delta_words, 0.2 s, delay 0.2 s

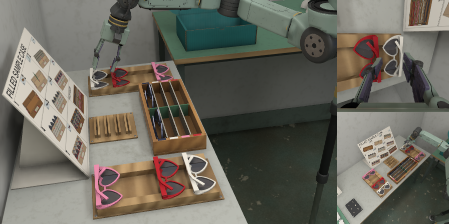R -239 607 1311, -38 92 -8, -91 -39 -17, 50. Base. Camera 693, -2 52 85, 100 3 0

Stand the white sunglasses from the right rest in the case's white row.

R left 16 down 9 away 12 cw 1 tipleft 2 B500500500
